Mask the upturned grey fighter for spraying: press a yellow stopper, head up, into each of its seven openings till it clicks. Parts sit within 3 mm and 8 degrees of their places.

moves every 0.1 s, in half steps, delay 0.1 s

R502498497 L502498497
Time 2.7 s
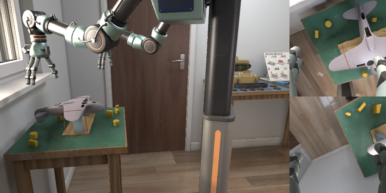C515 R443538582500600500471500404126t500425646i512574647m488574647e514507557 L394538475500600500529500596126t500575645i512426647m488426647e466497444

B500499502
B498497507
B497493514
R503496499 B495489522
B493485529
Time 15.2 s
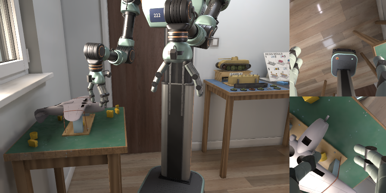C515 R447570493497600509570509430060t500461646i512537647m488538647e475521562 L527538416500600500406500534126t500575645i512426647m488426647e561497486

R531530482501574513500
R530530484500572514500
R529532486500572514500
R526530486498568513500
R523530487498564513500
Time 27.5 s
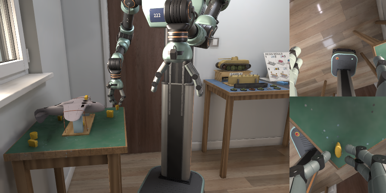C515 R459594564500600500413500549023t500480646i512520647m488519647e471496632 L527538416500600500406500534126t500575645i512426647m488426647e561497486

R502510501t500506500i500495500m500494500
R502502501t500506500i500495500m500494500
R502500501t500506500i500495500m500494500
Rt500501500i500495500m500497500
Rt500504498i500498499m500497499
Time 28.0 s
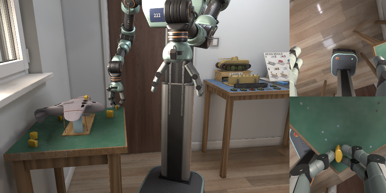C515 R459597564500600500413500548009t500487646i512514647m488512647e473498631 L527538416500600500406500534126t500575645i512426647m488426647e561497486

R500494500t500509496i500495498m500494497
R492474494500492500500t500514493i500492496m500490495
R481450485500480500500t500514493i500491496
R461434472499462502500t500514494i500490496m500489496
R444428458497444501500
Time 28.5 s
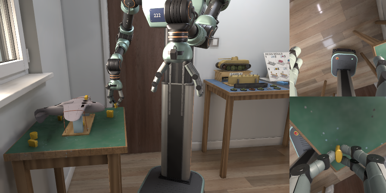C515 R457592562500600500410500543006t500489645i512513646m488511647e468496631 L527538416500600500406500534126t500575645i512426647m488426647e561497486

R432428450498436499500t500513495
R431430449500436500500
R430432446499436502500
R430434446499434502500
R427440444499434502500
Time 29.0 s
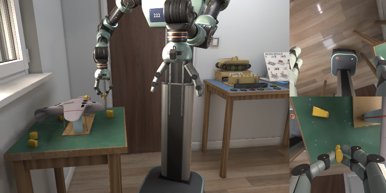C515 R440575550500600499400500491006t500489646i512513646m488512647e436482622 L526538416500600500406500534126t500575645i512426647m488426647e561497486

R425448443499436502500
R420454440497436501500
R417464440499436502500
R416472439498436503500
R415480436498434503500
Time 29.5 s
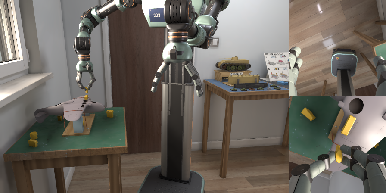C515 R420562534500600498422499437006t500489646i512513646m488512647e418471608 L527538416500600500406500534126t500575645i512426647m488426647e561497486

R413490435498434503500
R416498435498434503500
R416502435499434504500
R413504435499432504500
R417512437499436504500
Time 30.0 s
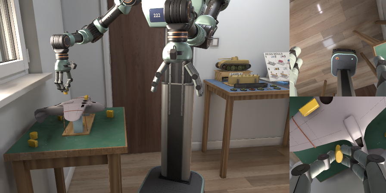C515 R400560518500600496463497407006t500489646i512513646m488512647e425492593 L527538416500600500406500534126t500575645i512426647m488426647e561497486

R428520445499442504500
R446530459499452504500
R466536475499466504500
R483534489499482504500
R496522499
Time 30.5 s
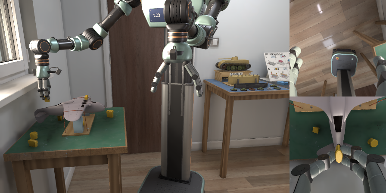C515 R380566503501600496515496401006t500489646i512513646m488512647e428499569 L527538416500600500406500534126t500575645i512426647m488426647e561497486

R502510504
hold
hold
hold
R502500501499498502500
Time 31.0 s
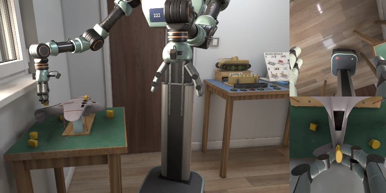C515 R380570503500600496517496402006t500489646i512513646m488512647e429500567 L527538416500600500406500534126t500575645i512426647m488426647e561497486

R501504503496498502500
R501508503497498501500
R501510503
R504514501
R503514502
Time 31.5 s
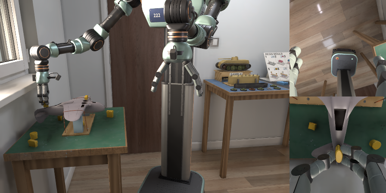C515 R379572503499600494519494402006t500489646i512513646m488512647e430500568 L527538416500600500406500534126t500575645i512426647m488426647e561497486

R502508501
hold
hold
hold
Rt500506497i500495498m500494497
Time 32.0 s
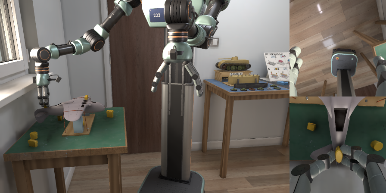C515 R379574503499600494519494402006t500489646i512513646m488512647e430501567 L527538416500600500406500534126t500575645i512426647m488426647e561497486

R503498502t500500499i500499500m500499500
R503500502t500498500i500502500m500502500
Rt500498500i500503500m500503500
R502496501t500497500i500504500m500504500
R502490501t500493500i500506500m500506500
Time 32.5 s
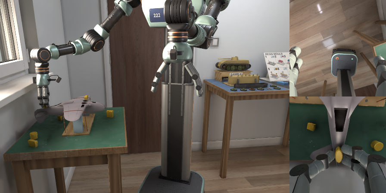C515 R379575503499600494519494402011t500486646i512515647m488514647e430501567 L527538416500600500406500534126t500575645i512426647m488426647e561497486

R503482499t500495500i500504500
R506476499i500501500m500503500
R504476493503500499500
R506478484506500499500
R507488476507500500500
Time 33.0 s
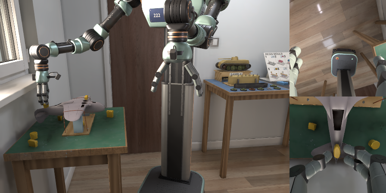C515 R379570502500600495519496402021t500481646i512518647m488519647e430500567 L527538416500600500406500534126t500575645i512426647m488426647e561497486

R508498477507500500500m500500499
R509514487506500499500
R508528503
R509534511
R510542514t500498501
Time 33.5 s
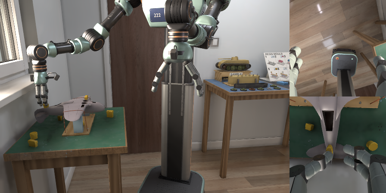C515 R380571498499600500519500402018t500483644i512518647m488519646e431500559 L527538416500600500406500534126t500575645i512426647m488426647e561497486

R510540507
Rt500493504
R512536501t500490506
Rt500489506
R511532502t500488507
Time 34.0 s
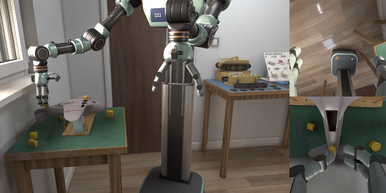C515 R380572499498600501519501402015t500486642i512518647m488519646e432500558 L528538417500600500406500534126t500575645i512426647m488426647e561497486

R507508497t500488507
R504482493498498496500t500481507i500506500m500505500
R506464509497490498500t500481505m500506500
R506452531497476501500t500488501
R506456557498454499500t500502498
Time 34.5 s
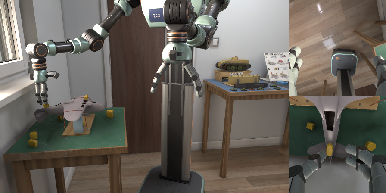C515 R380568499500600500524500403038t500468649i512522647m488523646e431500560 L526539415500600500406500534126t500575645i512426647m488426647e561497486

R499472569498436499500t500508497
R492486574500426500500
R492496569500426500500
R516504559500424500500t500502499
R542514545500426500500
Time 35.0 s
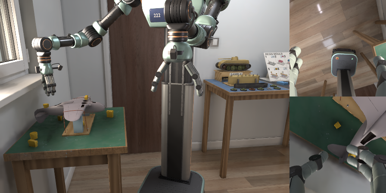C515 R379563516500600500574500433033t500474646i512524647m488524646e425495580 L527538416500600500406500534126t500575645i512426647m488426647e561497486

R547536531500426500500
R531558518500432500500
R515584510501454498500
R506590502500482500500
R503584499
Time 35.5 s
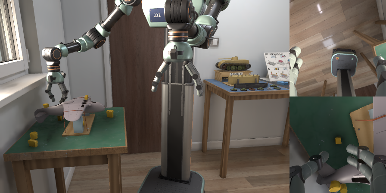C515 R387578522500600500598500480032t500475645i512524647m488524646e429498587 L527538416500600500406500534126t500575645i512426647m488426647e561497486

R502562501
R503534502
hold
hold
R502496501
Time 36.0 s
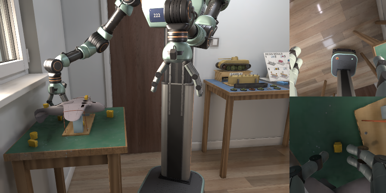C515 R387589522500600500598500480032t500475645i512524647m488524646e434504581 L527538416500600500406500534126t500575645i512426647m488426647e561497486

R502500501500498500500
R502514501
R503530499500498500500t500504500i500496500m500496500
R503536499500498500500t500505500i500495500
R503532502t500505500i500495500m500496500
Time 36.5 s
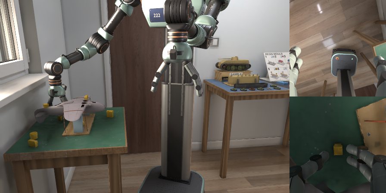C515 R387593522500600500598500482029t500476645i512522647m488523646e435505579 L527538416500600500406500534126t500575645i512426647m488426647e561497486

R503520502t500505500i500495500m500496500
R503508502t500505500i500495500m500496500
R502502501t500505500i500495500m500496500
R502498501t500505500i500495500m500496500
Rt500502500i500499500m500496500
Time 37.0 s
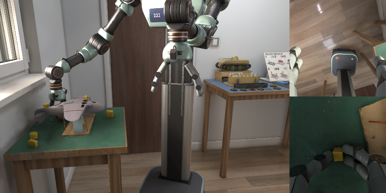C515 R387598522500600500598500482017t500483646i512516647m488518646e436506575 L527538416500600500406500534126t500575645i512426647m488426647e561497486

Rt500499500m500496500
R502492501t500504499i500496499m500499500
R502468501t500509496i500492497m500496498
R502436501t500514494i500490496m500494497
R502406504t500512495m500492497
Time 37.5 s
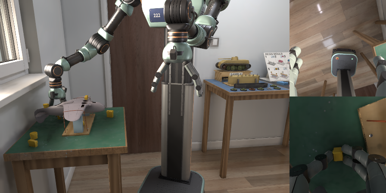C515 R387594521500600500598500482014t500485645i512515647m488516646e436506577 L527538416500600500406500534126t500575645i512426647m488426647e561497486

R503390502500502500500t500512495i500490496
R513384499500516500500t500513495i500489496m500491497
R531392494498532499500
R558412488499552497500
R583436481499566497500t500512495
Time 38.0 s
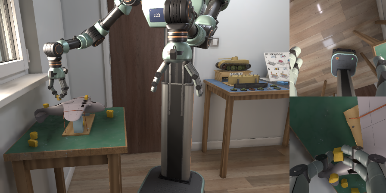C515 R390567521500600499594500467012t500486645i512515647m488516646e427495590 L527538416500600500406500534126t500575645i512426647m488426647e561497486

R599462477499574497500
R606480474497574498500
R611492473497576498500
R611500473499576497500
R606504474501572496500
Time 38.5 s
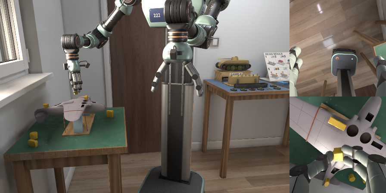C515 R416560514500600498555498417012t500486645i512515647m488516646e431498594 L527538416500600500406500534126t500575645i512426647m488426647e561497486

R598506476499568497500
R580514481499554497500
R561524488499538497500
R535526494498520499500
R514522500
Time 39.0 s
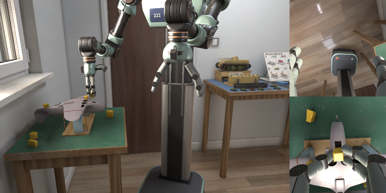C515 R437564509502600497510497401012t500486645i512515647m488516646e452514589 L527538416500600500406500534126t500575645i512426647m488426647e561497486

hold
hold
hold
R502498501
R502500501
R502502501501502498500
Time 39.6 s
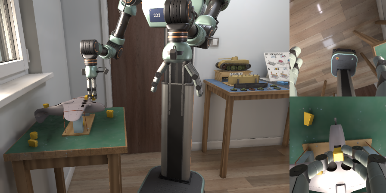C515 R438566509502600497509496400012t500486645i512515647m488516646e455515589 L527538416500600500406500534126t500575645i512426647m488426647e561497486

R502506501
R502510501501502498500
R502512501
R502512501
R502512501
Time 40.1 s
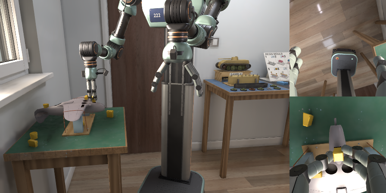C515 R437569509503600497508497400012t500486645i512515647m488516646e455516588 L527538416500600500406500534126t500575645i512426647m488426647e561497486

hold
hold
hold
R503500502t500506498i500494498m500495498
Rt500501500i500499500m500499500
R502500501t500498500i500502500m500502500
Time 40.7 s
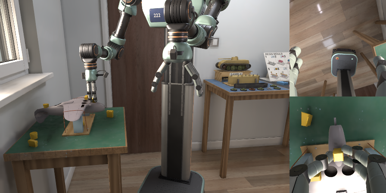C515 R437571509503600497508497400013t500486645i512515647m488516646e456516588 L527538416500600500406500534126t500575645i512426647m488426647e561497486

R502500501t500498500i500503500m500503500
R502496501t500497500i500504500m500504500
R503492502t500495500i500505500m500505500
R502484501m500503500
R503478499
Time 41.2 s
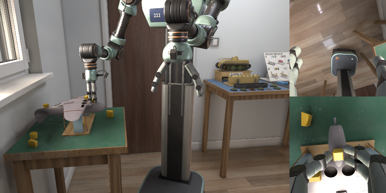C515 R437571509503600497508497400021t500481646i512519647m488520646e456516588 L527538416500600500406500534126t500575645i512426647m488426647e561497486

R501476491502500501500t500498500
R502480482503500502500
R503488473504500505500
R505498474504500505500
R505512489
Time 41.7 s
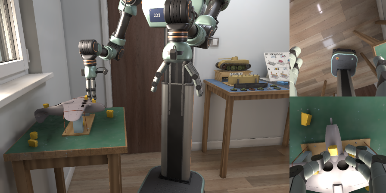C515 R438566506502600499508499400026t500478646i512521647m488521646e458517583 L527538416500600500406500534126t500575645i512426647m488426647e561497486

R503524502
R504528512
R504534512
R503532507
R503530502t500495503
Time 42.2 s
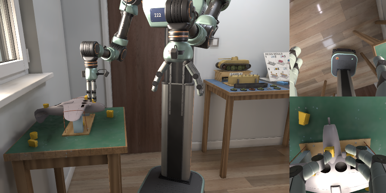C515 R438568505499600501508501400023t500481643i512521647m488521646e460518580 L527538417500600500406500534126t500575645i512426647m488426647e561497486

Rt500494504
Rt500493505
R503524499t500492506
R503504495t500492506
R503484495t500488505i500503499m500504500
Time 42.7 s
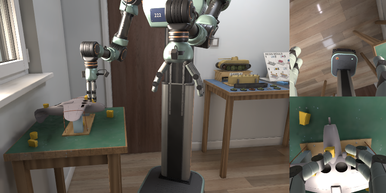C515 R438568505498600502508502400024t500481643i512521647m488521646e461519580 L527538417500600500406500534126t500575645i512426647m488426647e561497486

R512476515497504498500t500488504i500503500
R525474545496508499500t500494501i500503500
R541484575497516501500t500502498m500501500
R552498592500522500500t500505497
R550522591500524500500
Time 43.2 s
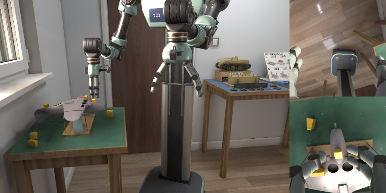C515 R442564512500600500502500400038t500470648i512524647m488525646e459517589 L527538416500600500406500534126t500575645i512426647m488426647e561497486

R543548579500524500500
R532572560500526500500
R524586543501524498500
R516580527500518500500
R510560514
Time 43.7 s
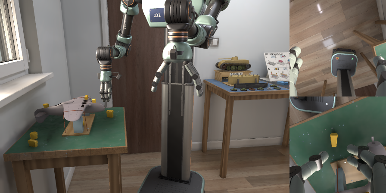C515 R452578530500600501480500402034t500474646i512524647m488525646e468513608 L527538416500600500406500534126t500575645i512426647m488426647e561497486

R504532508
R502510504500500500500
hold
hold
hold
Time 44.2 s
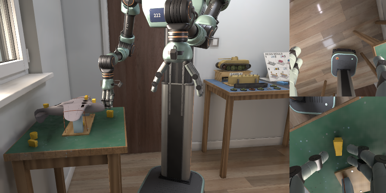C515 R453586532500600500476500403034t500474646i512524647m488525646e473514608 L527538416500600500406500534126t500575645i512426647m488426647e561497486

hold
R500498500
hold
R500498500
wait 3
R503516502
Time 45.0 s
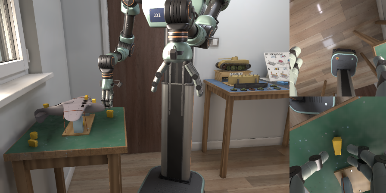C515 R452586532500600500476500403034t500474646i512524647m488525646e472514608 L527538416500600500406500534126t500575645i512426647m488426647e561497486

R503534502498502499500t500504500i500496500m500496500
R502540501t500505500i500495500m500495500
R502532501t500505500i500495500
R502522501t500505500i500495500m500495500
R503510499t500505500i500495500m500495500
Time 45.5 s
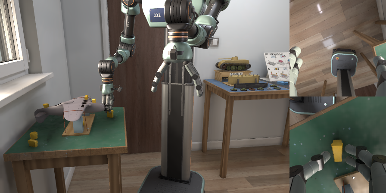C515 R452593532500600500476500403025t500478646i512521647m488521646e474515606 L527538416500600500406500534126t500575645i512426647m488426647e561497486

R502502501t500505500i500495500
Rt500505500i500495500m500495500
Rt500503500i500494500m500495500
R502498501t500499500i500499500m500495500
R502494501t500504499i500497499m500499500
